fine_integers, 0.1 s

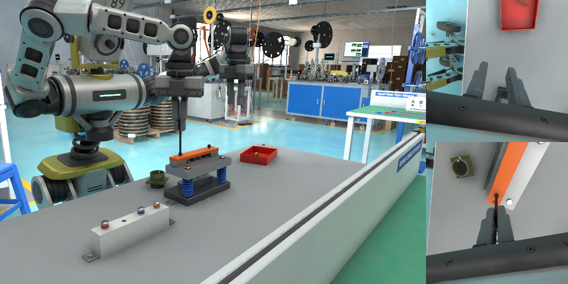R 458 -24 992, 0 0 -100, 82 58 0, 5. L 375 310 1021, 0 0 -100, 100 -1 0, 30. Base. Camera 1032 -566 1143, -63 74 -24, 75 66 2
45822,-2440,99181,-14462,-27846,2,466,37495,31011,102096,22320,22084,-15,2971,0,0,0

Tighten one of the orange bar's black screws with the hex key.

45599,-2475,99081,-21177,-23154,-14,0,37522,30992,102101,22323,22082,-11,2971,-1,-2,3
